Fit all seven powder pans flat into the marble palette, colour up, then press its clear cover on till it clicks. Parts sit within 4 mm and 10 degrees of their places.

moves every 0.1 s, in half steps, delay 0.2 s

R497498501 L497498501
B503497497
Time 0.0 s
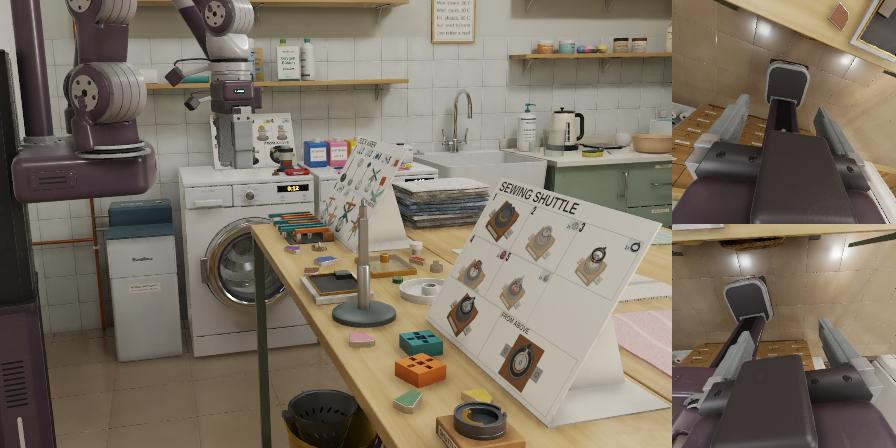C512 R458539529500600500539500408094e413433550 L437554645500600500539500408094e396441645

B512491490
L503500499 B523483481
B533475473
B540468467
B544464463
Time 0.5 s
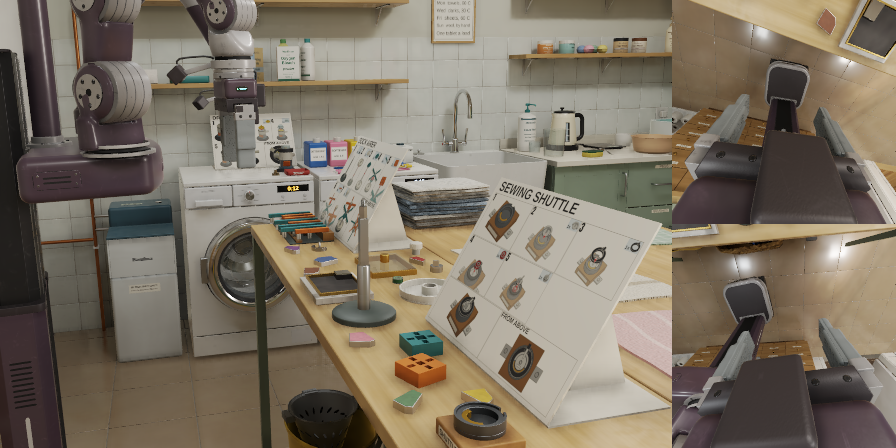C512 R462538524501600500535499406094e418433547 L446553640501600500535499406094e404441642

B545464462
B543466464
B537471469
B529478476
B519485484
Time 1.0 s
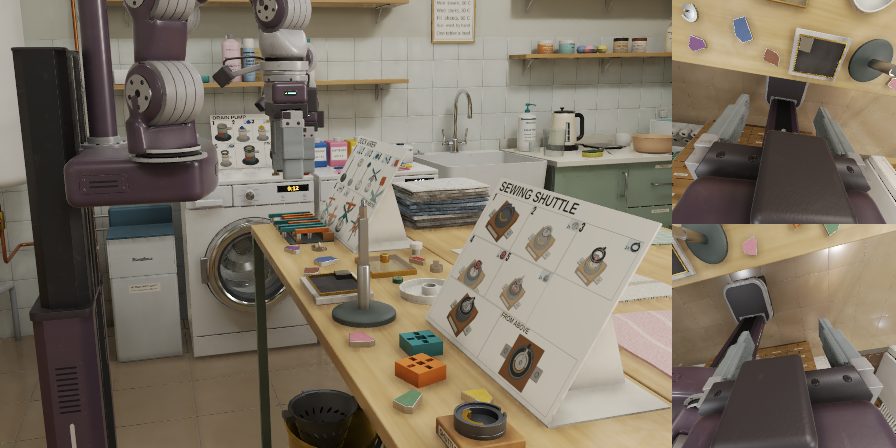C512 R483539501500600500522500403094e440433531 L483554618499600500521500402094e439441628

hold
hold
hold
hold
hold
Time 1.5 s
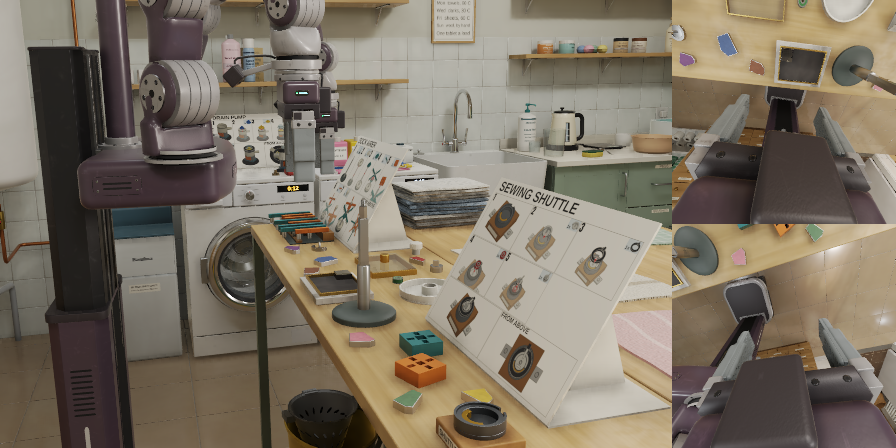C512 R486539494500600500518500402094e446432525 L491554612500600500518500402094e451441621

hold
hold
hold
hold
R504506500 L494512509
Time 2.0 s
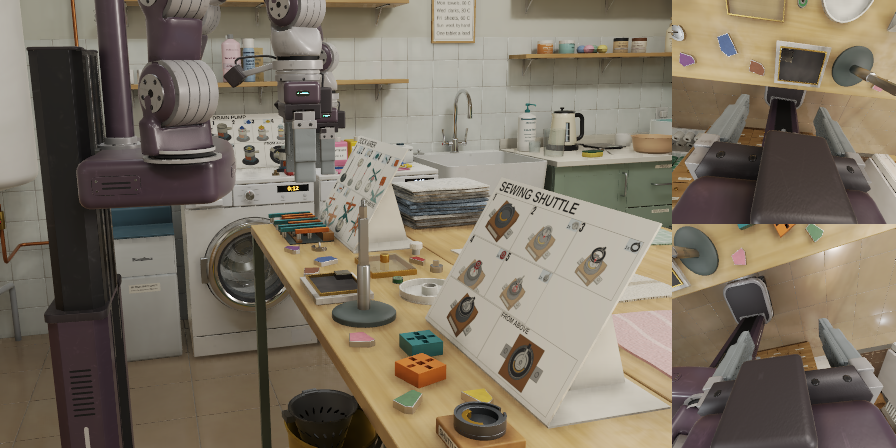C512 R487539494500600500518500402094e447433524 L492554612500600500518500402094e451441621

R520520493500500500466 L492530514500498500460
R540536486 L492550520500484500500
R555550481 L490566526500466500500
R570566476500498500500 L487576532500446500500
R578574471 L485578533500432500500
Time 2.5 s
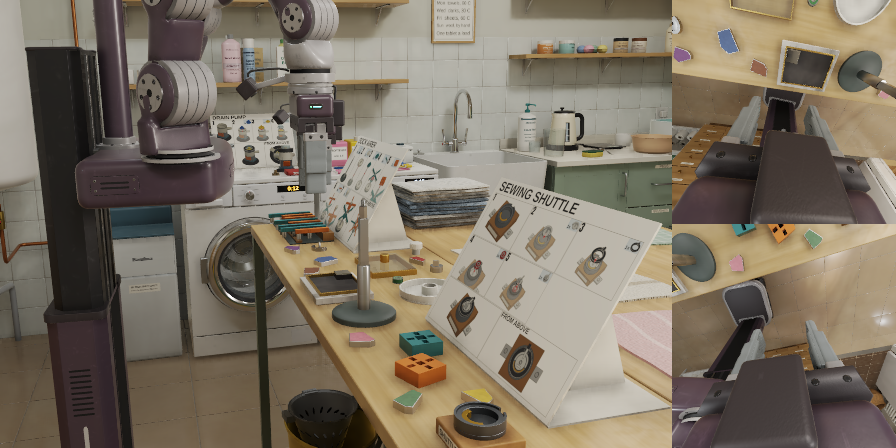C512 R493545492500600500518500402060e453435520 L490562615499600500526500404054e455444621

R583578470499498497500 L482580534501426498500
R583580470499496497500 L482582536501426498500
R581578470 L483582536501426498500
R581576470497498497500 L483580536501426498500e554568526
R583578470497498497500 L483572532501432498500e550566526
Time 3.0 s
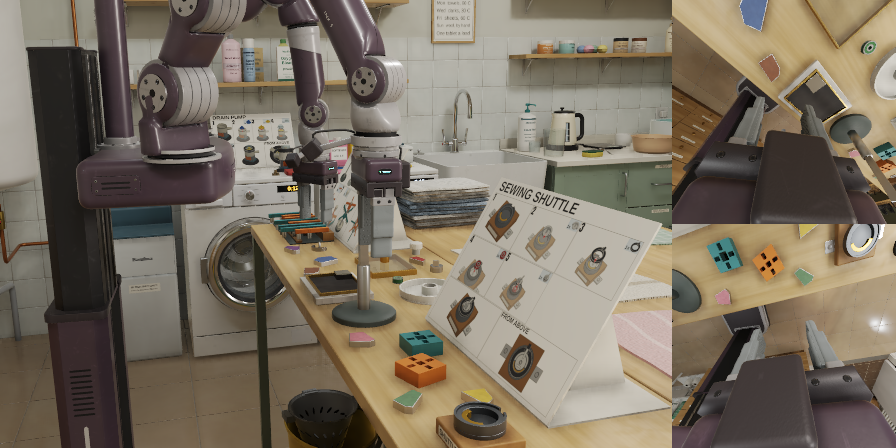C512 R515566484499600501521501402060e478451506 L486585624499600500580501439054e470458625

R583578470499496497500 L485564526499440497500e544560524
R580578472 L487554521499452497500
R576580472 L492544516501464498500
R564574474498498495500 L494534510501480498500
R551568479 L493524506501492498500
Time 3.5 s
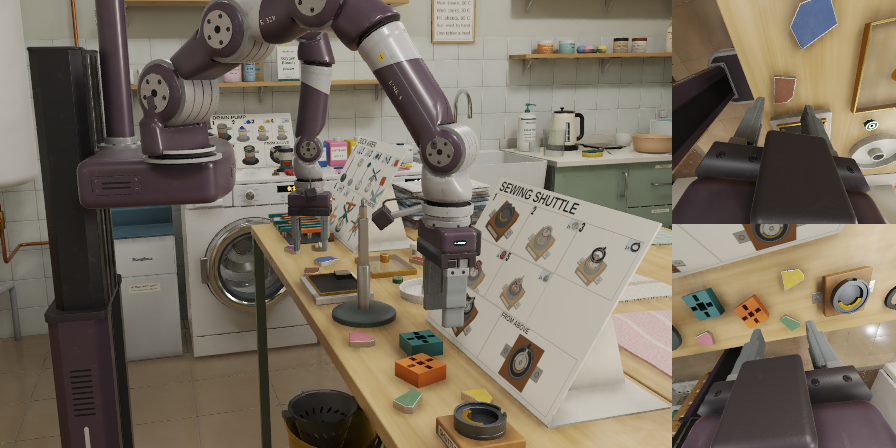C512 R538589476498600501523501403060e496477498 L483604632500600500600500491054e483476632

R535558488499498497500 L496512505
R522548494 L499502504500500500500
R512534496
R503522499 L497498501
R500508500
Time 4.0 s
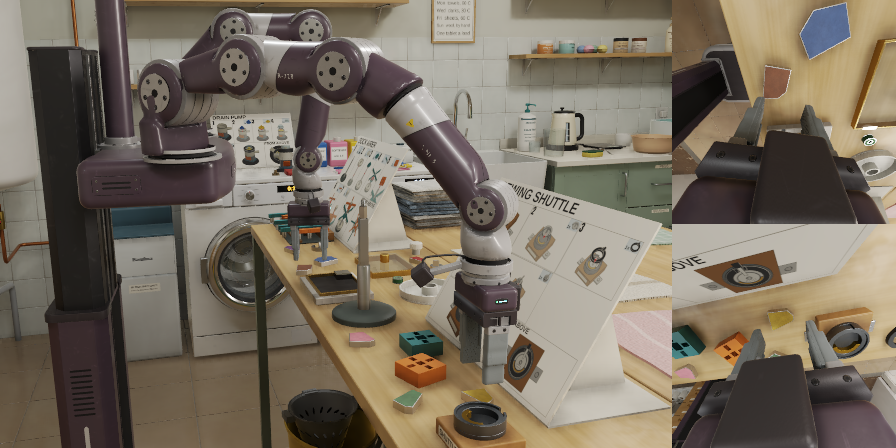C512 R550606472499600500525501403060e503502496 L483608633500600500600500498054e485481634

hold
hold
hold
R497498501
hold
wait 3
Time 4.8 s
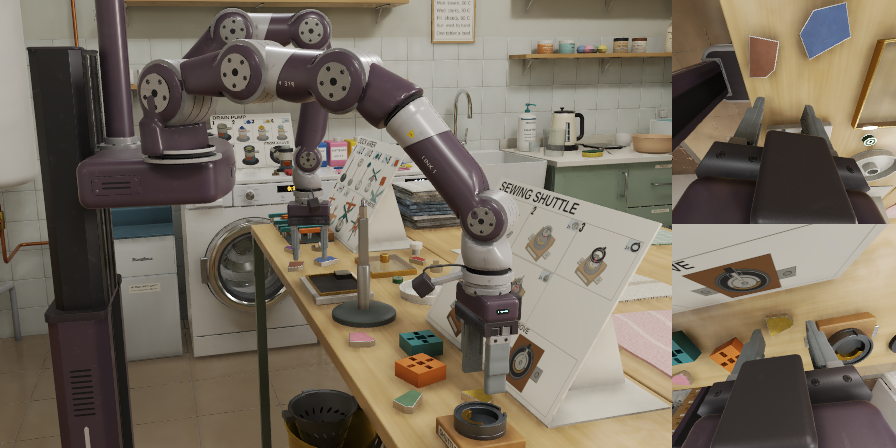C512 R550608471500600500525500403060e503506496 L483608633500600500600500498054e485481633

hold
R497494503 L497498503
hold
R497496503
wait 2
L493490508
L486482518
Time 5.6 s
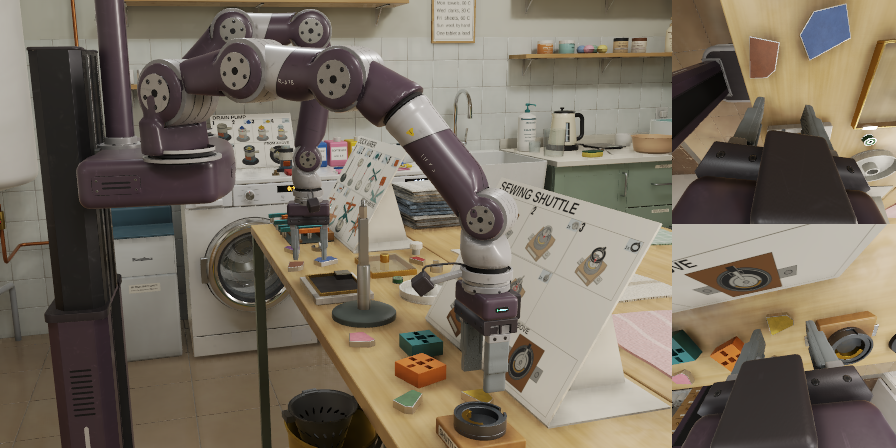C512 R550608472500600500525500403060e503505496 L483608633500600500600500498054e485481634

L473484535
L462492552500502500500
L462504552500504500500
L469512541
L481516527
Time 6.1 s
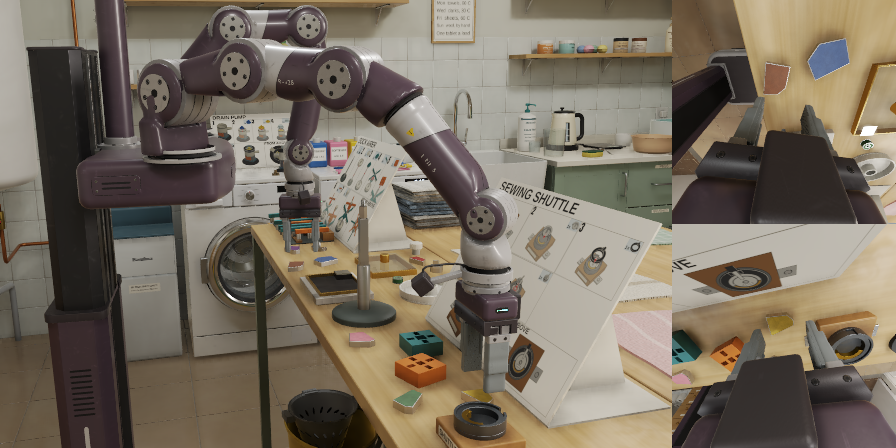C512 R550608472500600500525500403060e503505496 L477605641500600500600500496054e482479642

L491518512
L495512502
hold
hold
hold
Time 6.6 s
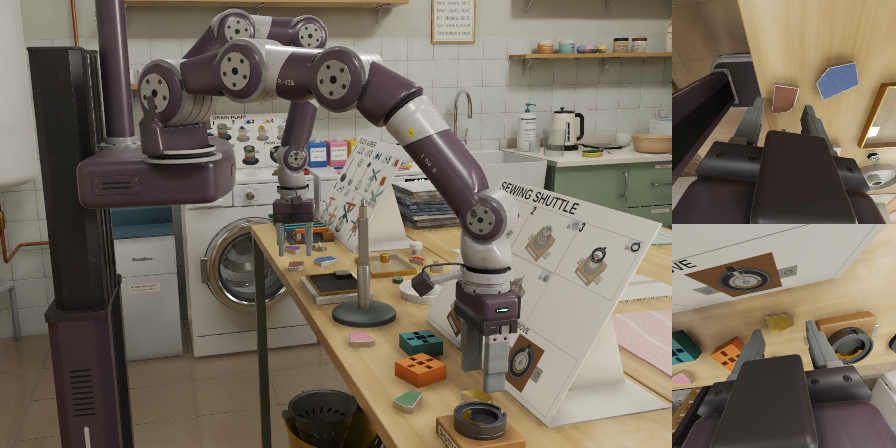C512 R550608472500600500525500403060e503505496 L474609646500600500600500496054e481483650

hold
L499508502
L499518502
L497520501
L499518502
L497516501
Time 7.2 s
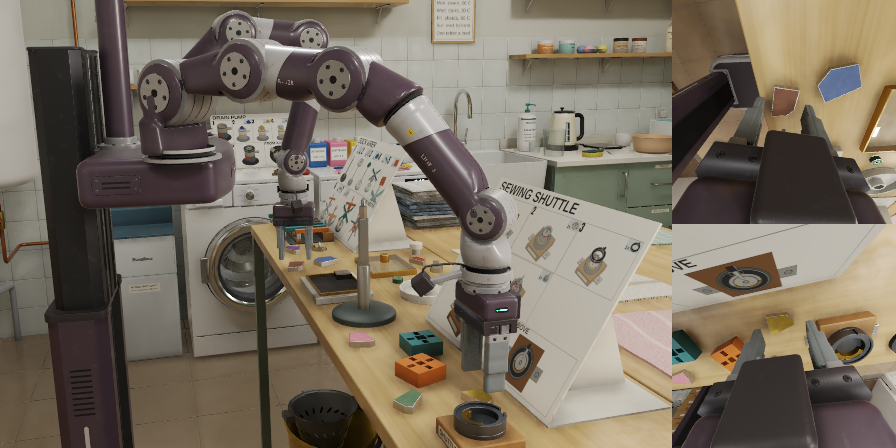C512 R550608472500600500525500403060e503505496 L474612646500600500600500496054e482485650

L497512501
L497506501
hold
hold
L497500501500500500460
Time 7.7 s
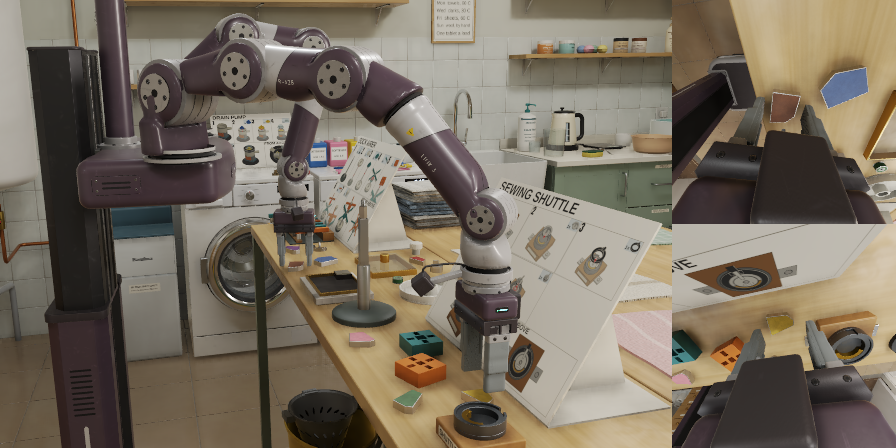C512 R550608472500600500525500403060e503505496 L474615646500600500600500496054e483489650

L497500501500500500460
L499498502500500500461
hold
L497496501
L497484501
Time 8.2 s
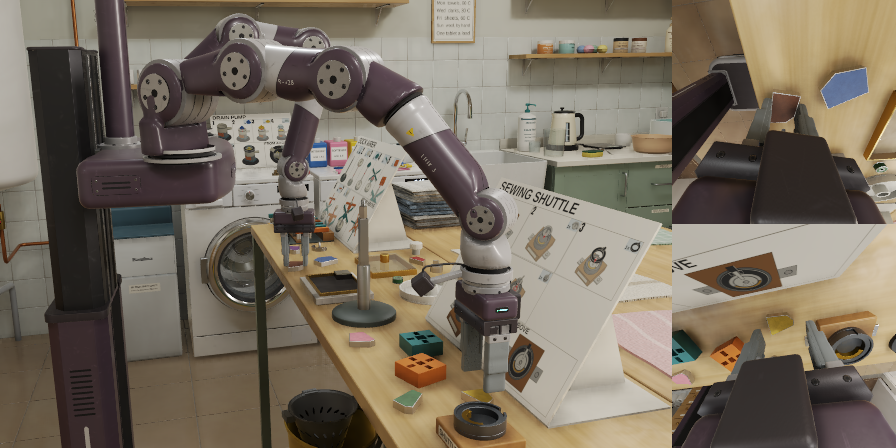C512 R550608472500600500525500403060e503505496 L474615646500600500600500496035e483489650

L497468501500504500500
L501452498500520500500
L504442491500538500500
L513446479500554500500
L520456467500568500500
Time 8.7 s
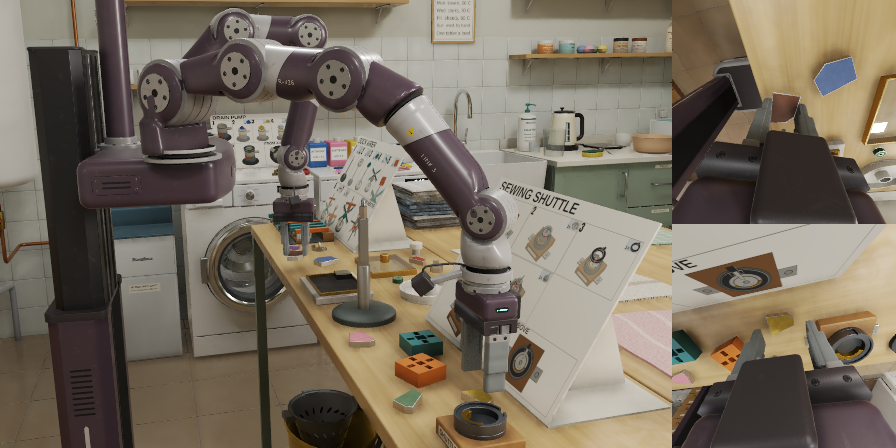C512 R550608472500600500525500403060e503505496 L474607646500600500599500485035e481483649

L526468456499574502500
L530478452499576502500
L530486452498576499500
L533492451498576499500
L533494451498576499500
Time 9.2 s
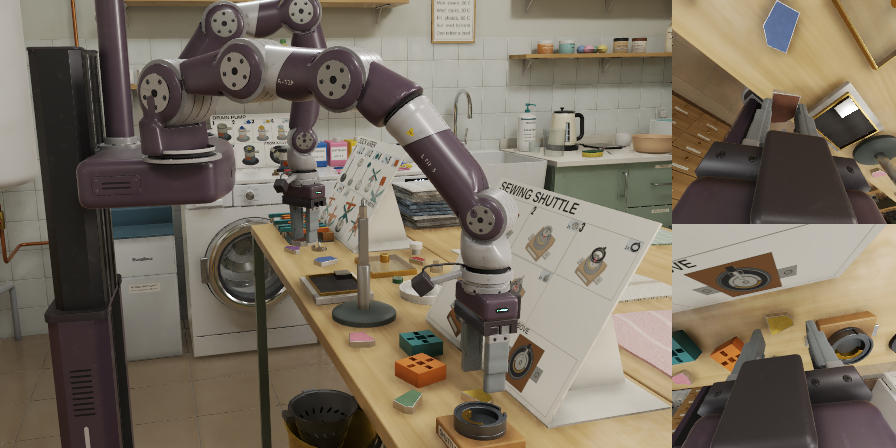C512 R550608472500600500525500403060e503505496 L481597634500600501568501427035e480471636

L531496450500574500500
L531500448500576500500
L530500447501578498500
L529500449499576497500e508506458
L529502449498574499500e508508462
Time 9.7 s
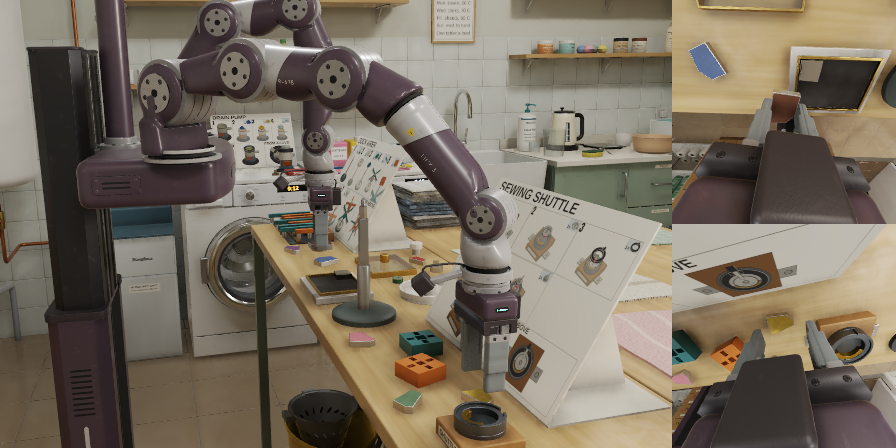C512 R550608472500600500525500403060e503505496 L490596620500600501502501400035e479470623

L531502450500574500500e507512462
L531502450500574500500e504512463
L531504450498574499500e505516465
L531506450498572499500e504520467
L527510455500566500500
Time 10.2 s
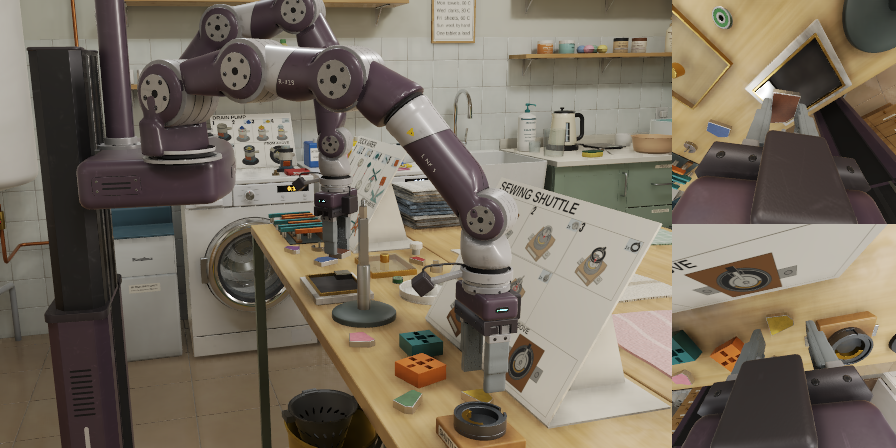C512 R550608472500600500525500403060e503505496 L499597605500600500435500424035e481473611

L521514463501558498500
L516518472499548497500
L512522481498536499500
L506522490498522499500
L501520498498510499500
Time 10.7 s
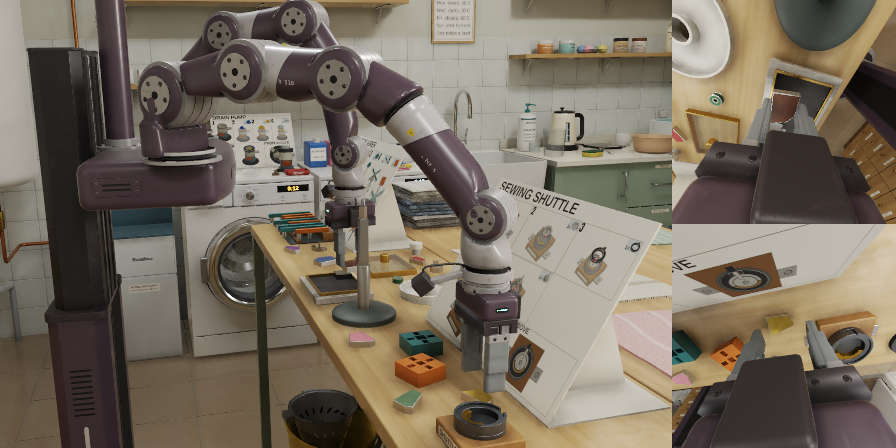C512 R550608472500600500525500403060e503505496 L506602594500600500405500470035e482479604

L497512501
hold
hold
hold
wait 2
R496506505 L495506502
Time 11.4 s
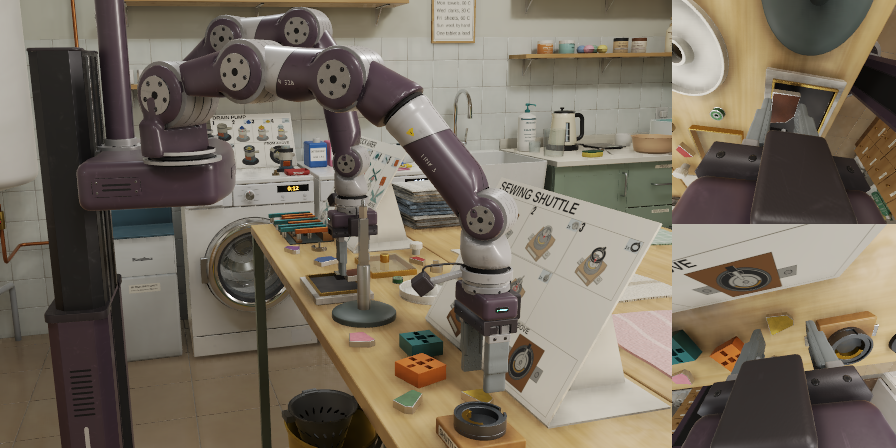C512 R550608472500600500525500403060e503505496 L506605593500600500403500477035e484483603

R494516509 L493512502
R494522509 L496512500
R495522507 L497508501
R497516503 L497508501
R497512501 L497510501
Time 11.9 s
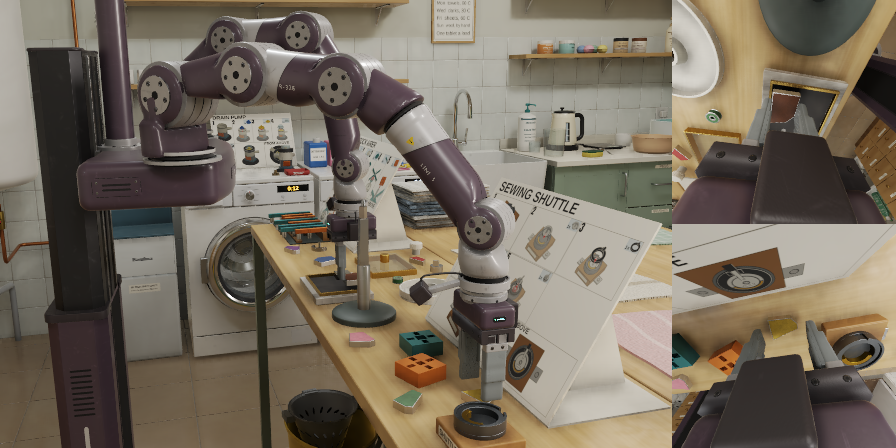C512 R549612473500600500525500403060e503507496 L506608593500600500403500477035e484485602

L500510500
L503508499
L503506499
L497504501
L497502501501500498500
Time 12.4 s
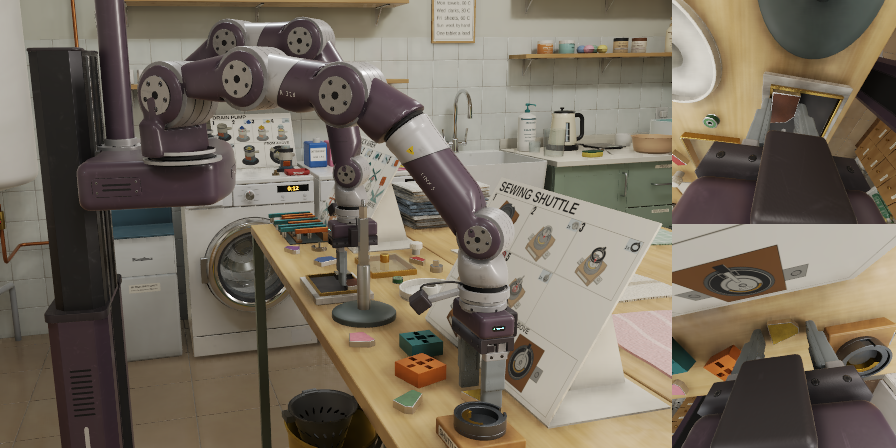C512 R549615473500600500525500403060e503510496 L506611593500600500403500477035e485488602

hold
hold
R497498501500500500460 L499500502500500500510
R497498501500500500460 L499500502500500500507
R497498501500500500460
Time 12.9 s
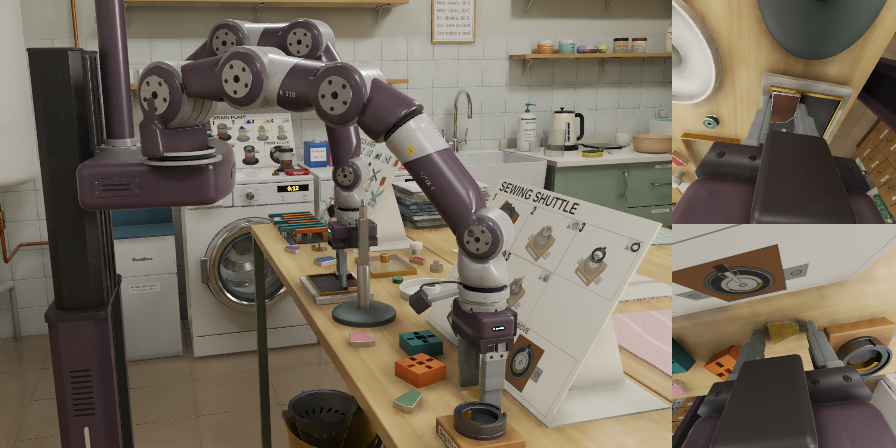C512 R549614473500600500525500403060e503510496 L506611592500600500403500477035e485488601

R497498503500500500490
R497496503498500499490 L497496501
R497482503498500499490 L497484501
R497464503 L497468503500498500520
R493438508 L494450510500486500500
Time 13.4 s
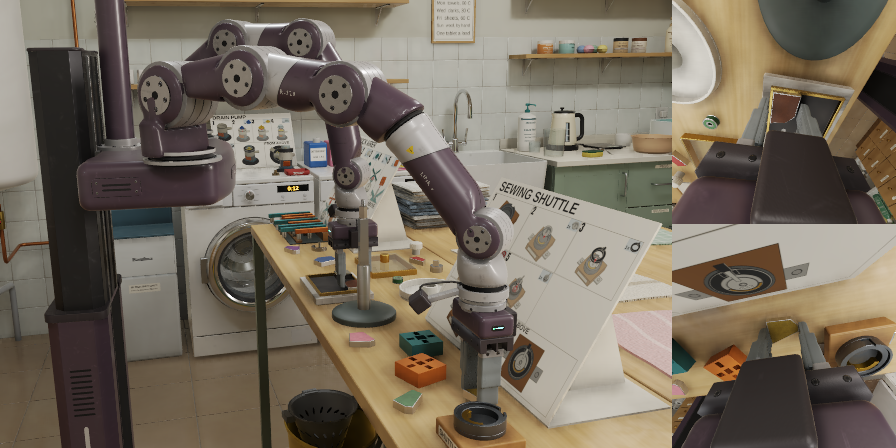C512 R549614473500600500525500403041e503510496 L507611592500600500403500477042e485488601

R484418519 L492436520500470500500
R462416547502500501500 L488440542500452500500
R443428574 L483454564500438500500
R432444591 L477470579499430502500
R430460601 L477482585499428502500
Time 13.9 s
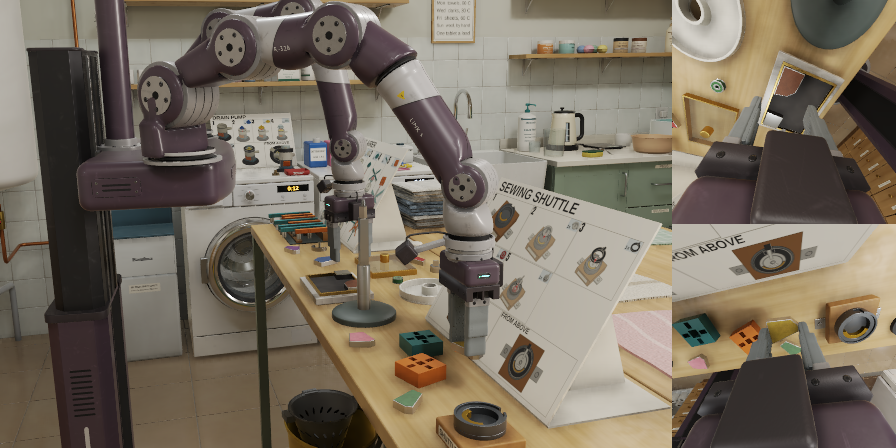C512 R544596480501600499525499403041e501490499 L505597599501600500413501451062e482476606

R441466610 L479490586500428500500
R457468614 L476496587500428500500
R474468619 L474500587502428501500
R490466623e499464579 L476500587502428501500
R504466624e501472580 L475500589500428500500
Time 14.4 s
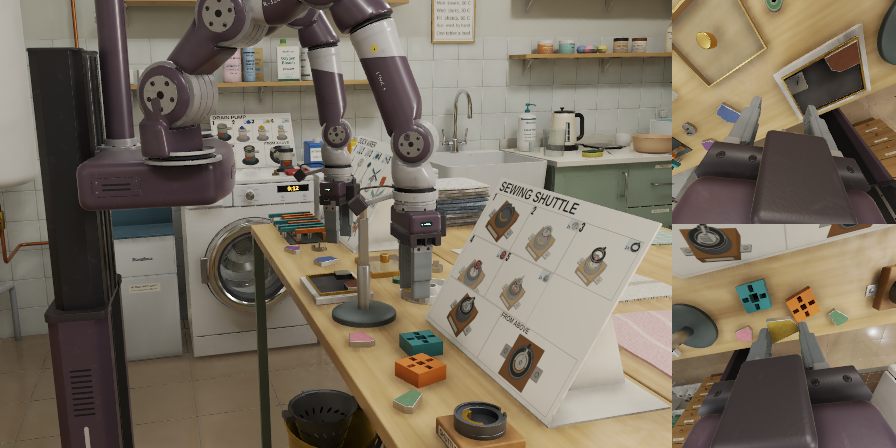C512 R529586509501600499524499403041e496469515 L499594622501600499464500407062e480469623

R516468623e501480578 L475500589500428500500e497500540
R520470622502500501500 L474500587500430500500e482504566
R520470622 L475498585500432500500e480504567
R511476625 L479498575500438500500e483504560
R502484626 L481500565500446500500e486504551
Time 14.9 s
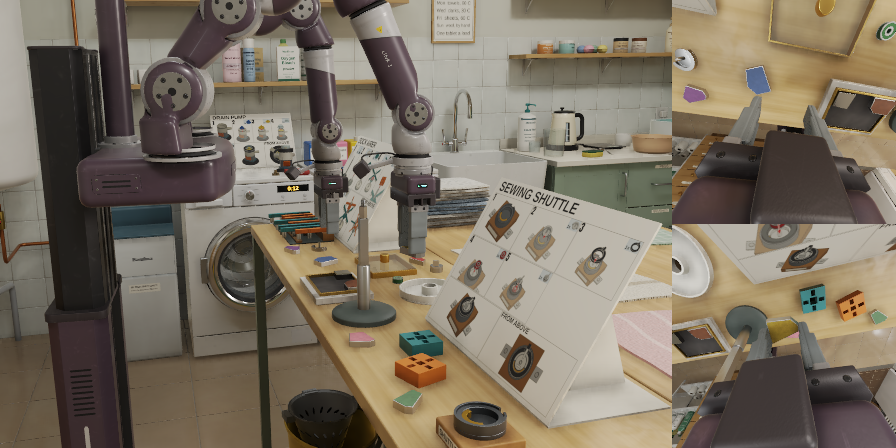C512 R532578542500600499525499403041e495462537 L494594646501600499530499405062e478468641

R486498623 L482500555502456501500e488506542
R469508621 L486500546502466501500e490504535
R451520612 L489498534500480500500e492504527
R435530603 L492498525500492500500e494504519
R423538592 L495498513
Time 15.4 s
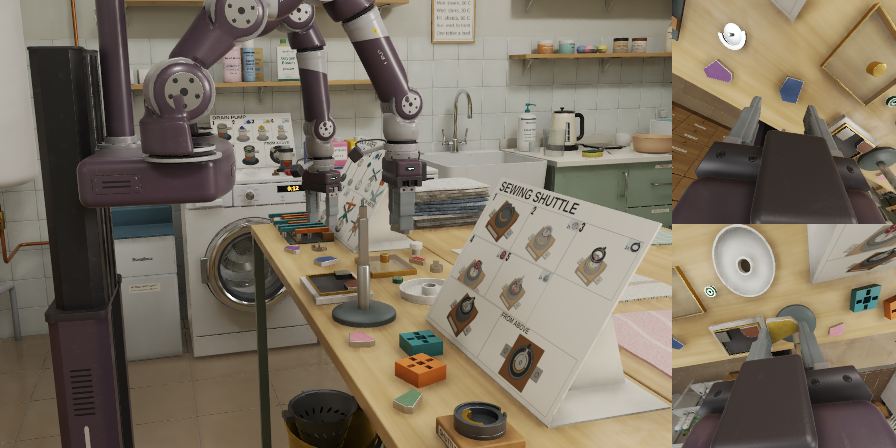C512 R528576576500600499525499403041e492462557 L490594662500600500567499426062e474469654

R416544583502498501500
R413548578
R413550573
R423552564
R434554553
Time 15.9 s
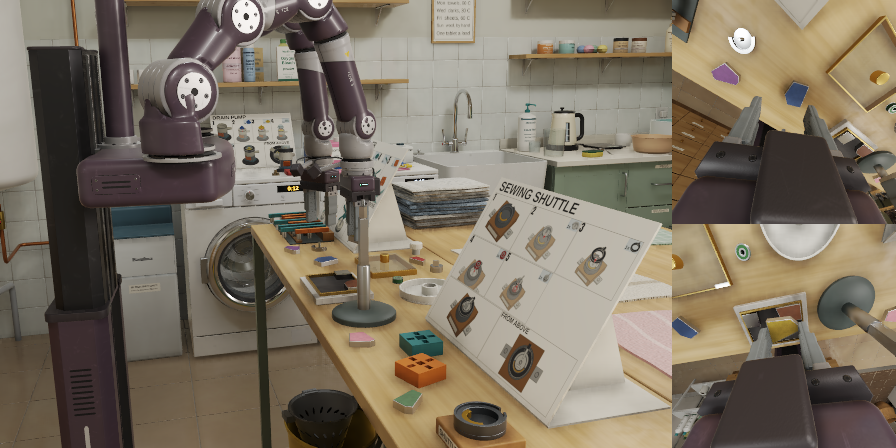C512 R506588600500600499525499403041e484468577 L489594664500600500568499427062e473469657

R452550539
R467546523
R482536512
R492526503
R496512499
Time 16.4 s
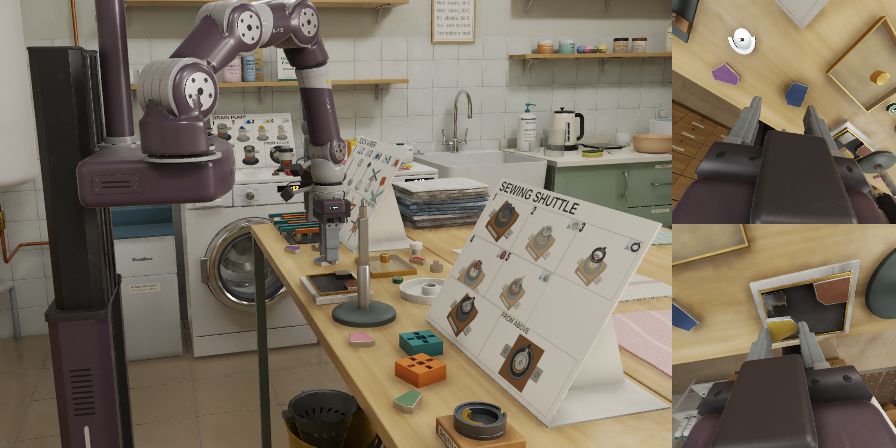C512 R493602612500600499525499403041e478480590 L489594664500600500568499427062e473469657

hold
hold
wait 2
R500500496 L500498496
L500498494
R500500496
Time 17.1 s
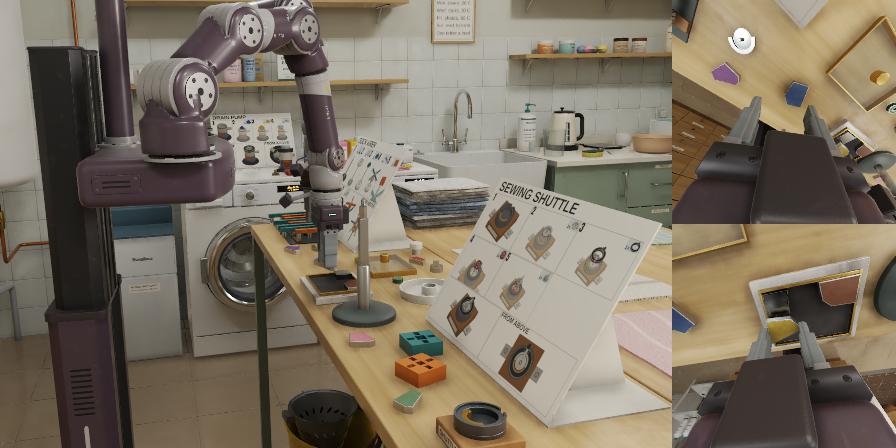C512 R492605612500600500525500403041e478483592 L489594664500600500568499427062e473469657

hold
hold
hold
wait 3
R496502499500500496500
R493506497501500492500
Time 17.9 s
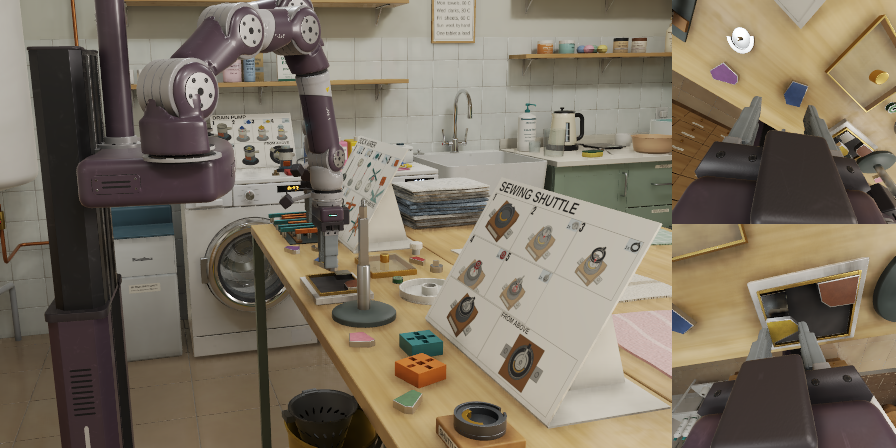C512 R493605612500600500525500403041e478483591 L489594664500600500568499427062e473469656

R491506496501500492500
R491506496502502494500
R494506498501500496500
R498508499
R498510499
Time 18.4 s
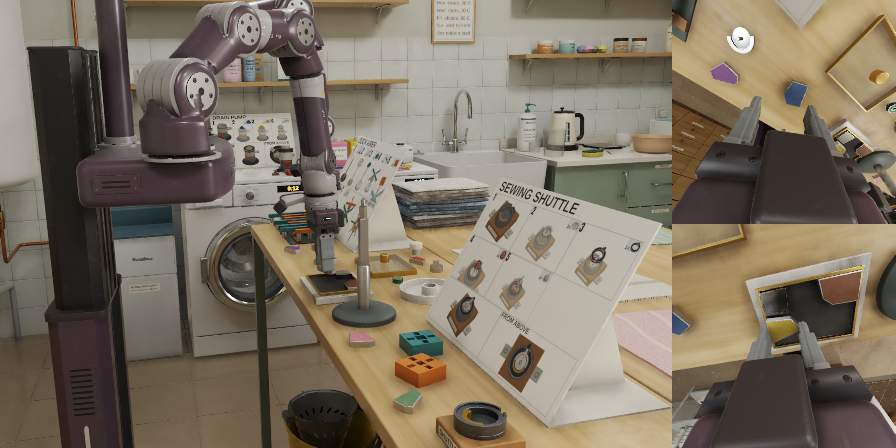C512 R491607612505600501525499403041e476484592 L489594664500600500568499427062e473469656

R499512497
R500510500
R499508502
R500504500
R498502499
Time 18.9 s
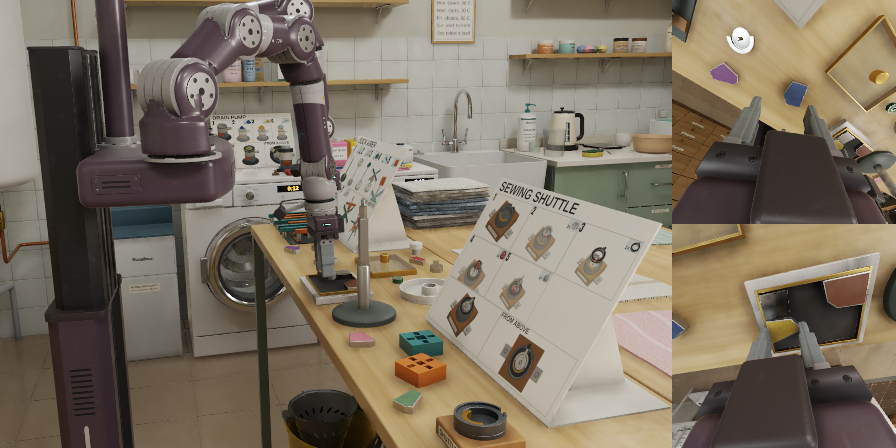C512 R491610612506600501525499403041e476487593 L489594664500600500568499427062e473469656

hold
hold
hold
R499498497500500500510
R499498497500500500507
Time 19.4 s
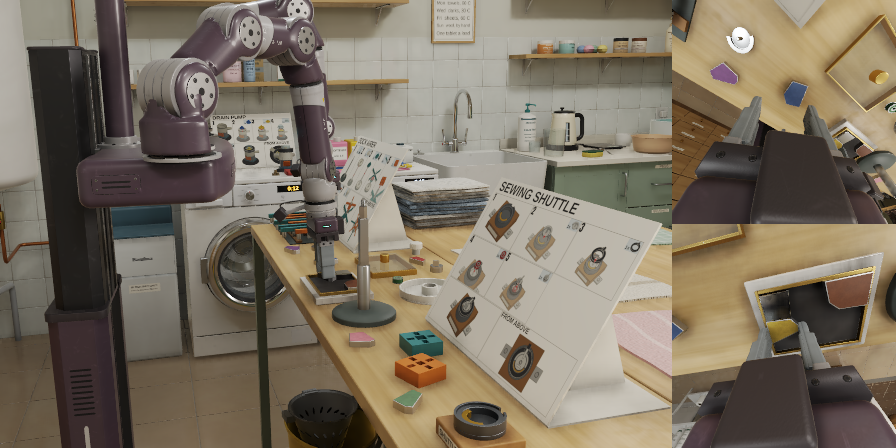C512 R491611612506600500525499403041e476488594 L489594664500600500568499427062e473469656

hold
hold
R499492497
R499476497
R507454494502504501517 L499498491
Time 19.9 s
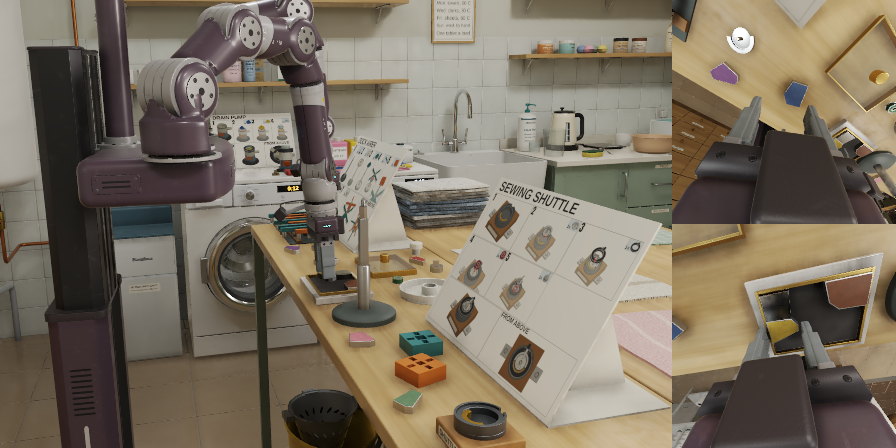C512 R491611612506600500525499403048e476488594 L489594664500600500568499427062e473469656

R521432485502508501500 L500498478
R541420473500514500500 L501512470500502500500
R559416459500520500500 L500534468500506500500
R576416450500522500500 L501550477500508500500
R583422443499524502500 L500554489500510500500
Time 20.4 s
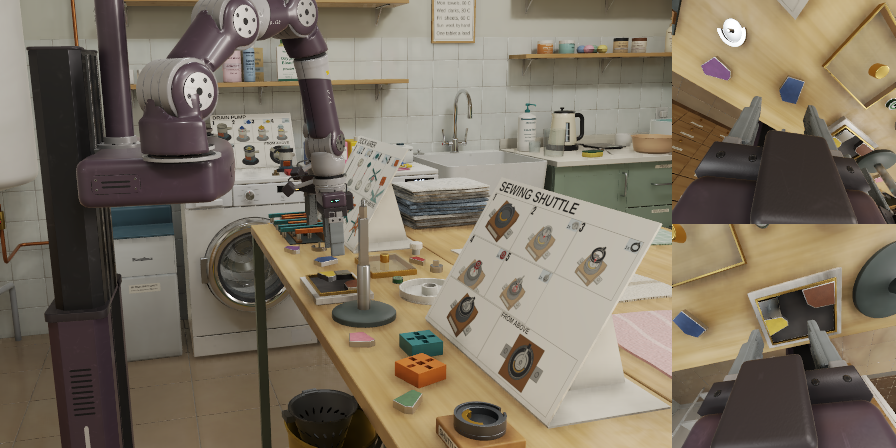C512 R498594608506600501517500401065e477475587 L489596659500600500567500426062e475470654

R583430436499524502500 L499546497501508498500
R581438427500524500500 L498530499501504498500
R573450413498524499500 L496516499
R564462398498524499500
R553474388500524500500
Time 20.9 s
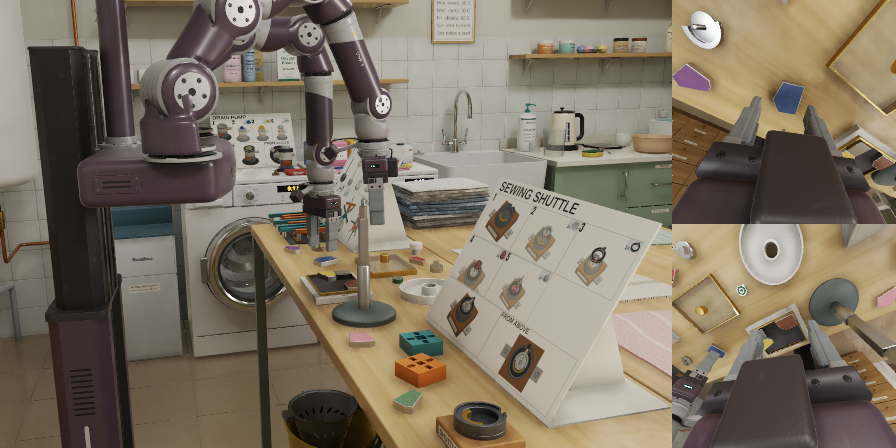C512 R521575591505600501495502400065e484462569 L490609657500600500562500422062e480482654

R543488381499524502500 L499498497
R532500377497524501500
R520510374498524499500
R511516375498524499500
R502522376500524500500
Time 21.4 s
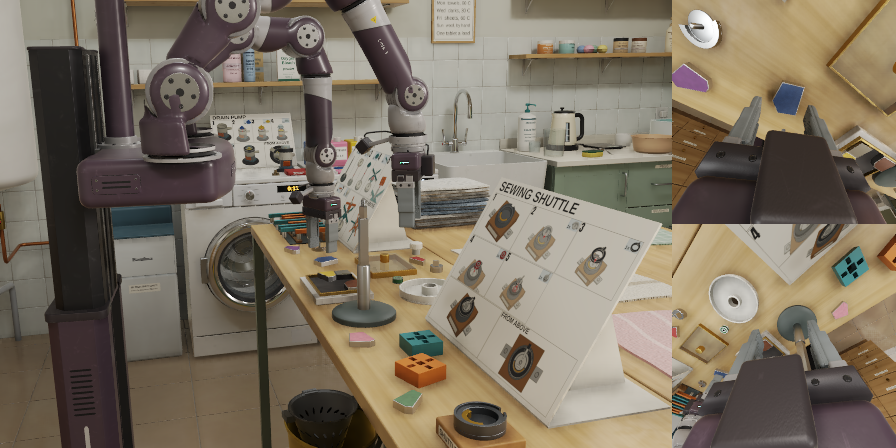C512 R533572560504600501473502404065e491459550 L490609657500600500562500422062e479483654

R493528377499524502500
R488532377497524501500
R483536379497524501500
R481538380497524501500
R476538381497524501500
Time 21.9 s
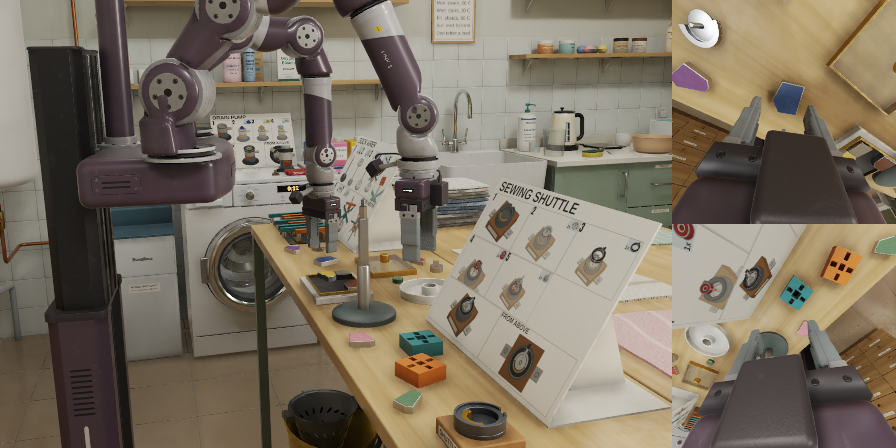C512 R533579526503600501451502413065e495462530 L490609657500600500562500422062e479483654

R474540380497524501500e508534419 Le511500504
R476542383497524501500e505538418
R475546385499524502500
R476548392499522502500
R479550406497520501500
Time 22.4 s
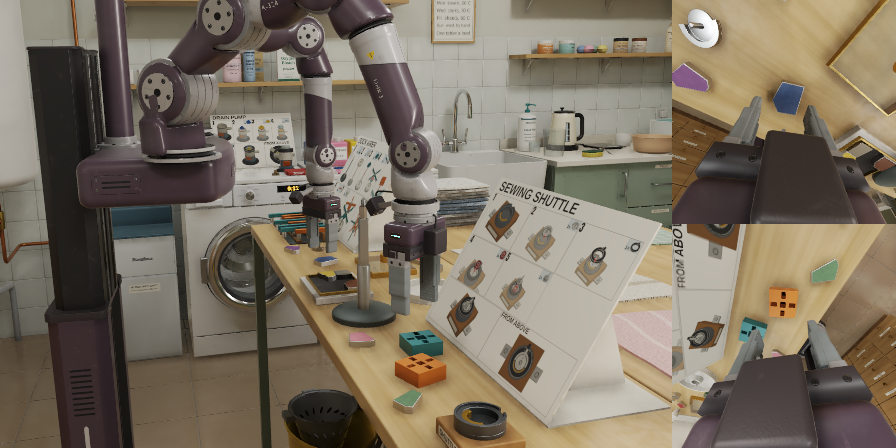C512 R528591493501600501433501426065e496471508 L490609657500600500562500422062e479483654

R483550429496516499500
R488550454498512499500
R493542474497508501500
R496532490
R496520499498502499500
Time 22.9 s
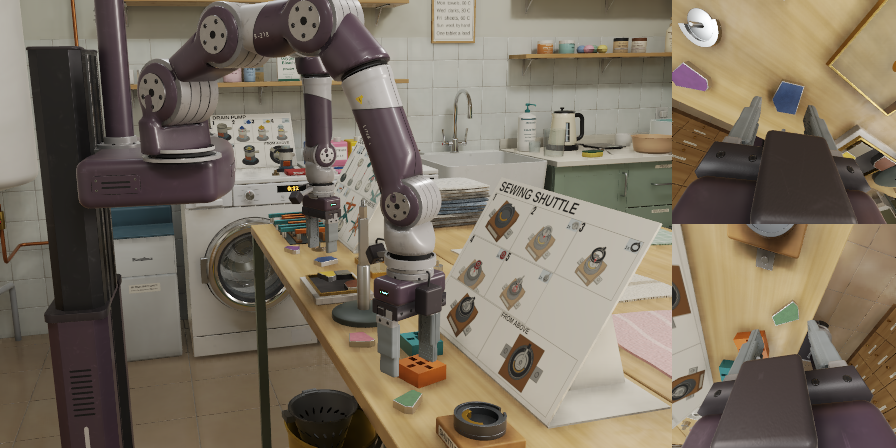C512 R524605473500600501422501437065e495486492 L490609657500600500562500422062e479483654

hold
hold
hold
hold
hold
hold
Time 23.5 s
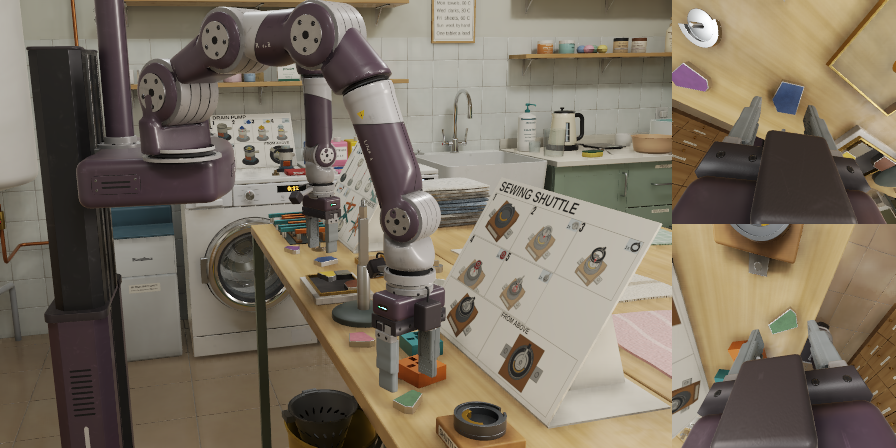C512 R524608472500600500421500438065e495490491 L490609657500600500562500422062e479483654

hold
R499498504 L497500503
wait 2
R497496501
hold
L499500502
L502508501
L503516499
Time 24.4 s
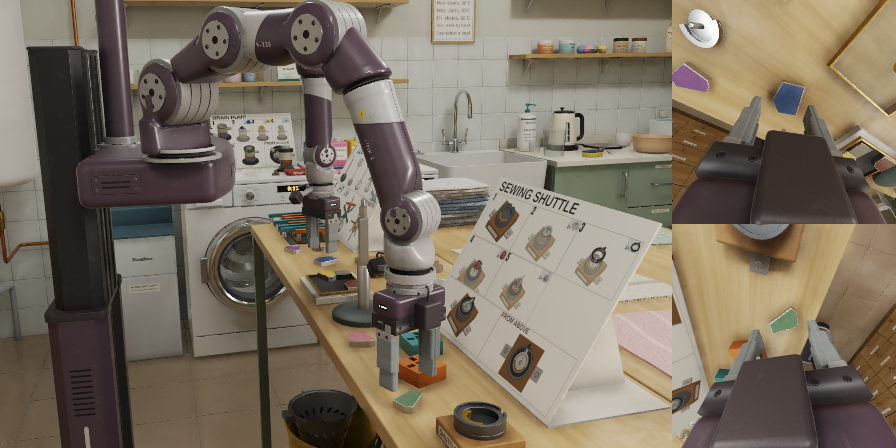C512 R524608472500600500421500438065e495490491 L490609657500600500562500422062e479483654

L503520499
L500520500500502500500
L498516499
R497498501 L498512499
L499506502
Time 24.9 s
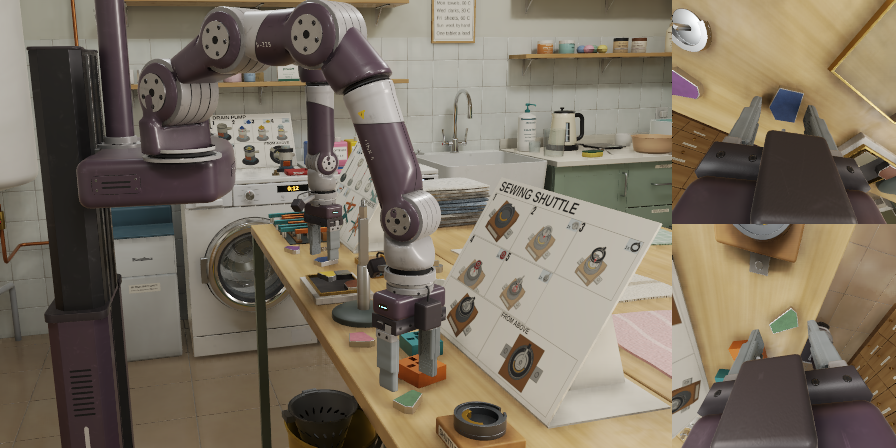C512 R524608472500600500421500438065e495490491 L491614657500600500562500421062e481487654

hold
hold
L497500501500500500460
L497500501500500500460
L497498501500500500460
L497498501500500500490
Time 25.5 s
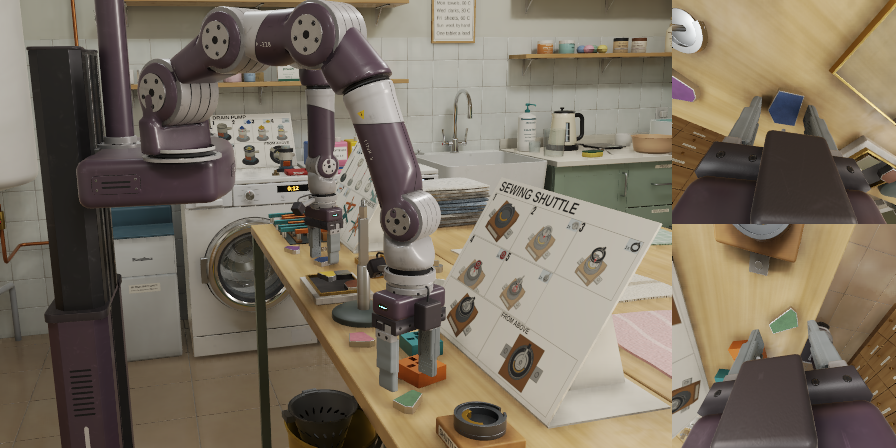C512 R524608472500600500421500438065e495490491 L491615657500600500561500421050e481489654

L497496501500500500490
L498484499500500500490
L496468499
L497448492500504500500
L502430479500508500500e482434474
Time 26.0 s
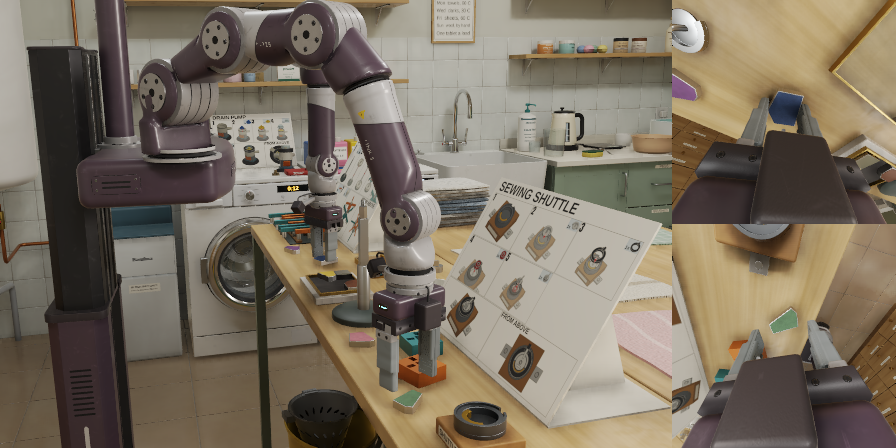C512 R524608473500600500421500438065e495490491 L491614657500600500561500421043e482488654

L503434443500512500500e483438444
L506448410500516500500e491454419
L507468391499520502500
L508484383499520502500
L509494381500518500500
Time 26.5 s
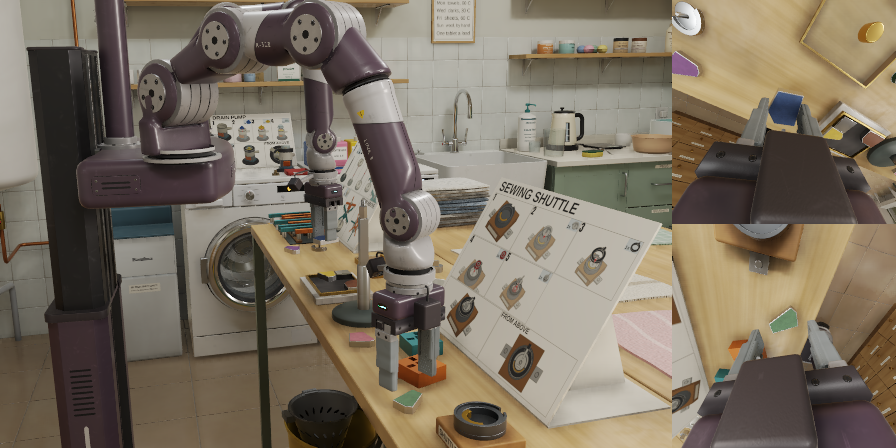C512 R524608473500600500421500438065e495490491 L491598645501600500554500416043e479473642

L509498381498520499500
L507500380498520499500
L505504384498518499500
L507510395498516499500
L505516412497516501500
